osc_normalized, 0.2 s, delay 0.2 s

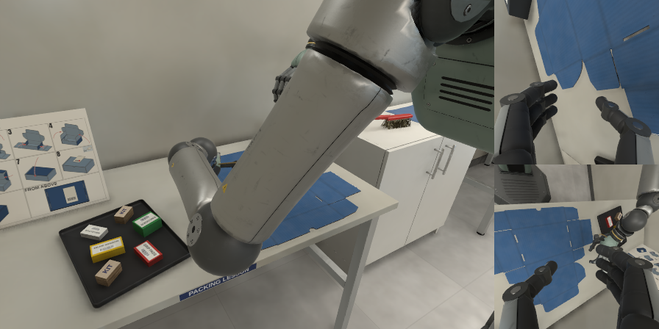R 523 8 327, -12 50 -86, 10 87 49, 60, tips 0 -40 145, 23 38 147, 0 38 147, -23 38 147. L 630 219 91, 63 -34 -70, -62 33 -71, 60, tips 0 39 145, 23 -38 146, 0 -38 146, -23 -38 146. Base. Camera -124 516 577, 76 -43 -48, -48 -88 2

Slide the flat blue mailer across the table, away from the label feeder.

[0.051, 0.024, -0.063, 0.147, 0.066, -0.142, 0.04, 0.000, 0.000, 0.000, 0.000, 0.000, 0.000, 0.000, 0.000, 0.000, 0.000, 0.000, 0.000, 0.000, 0.000, 0.000, 0.000, 0.000, 0.000, 0.05, 0.000, 0.000, 0.000, 0.000, 0.000, 0.000, 0.000, 0.000, 0.000, 0.000, 0.000, 0.000, 0.000, 0.000, 0.000]
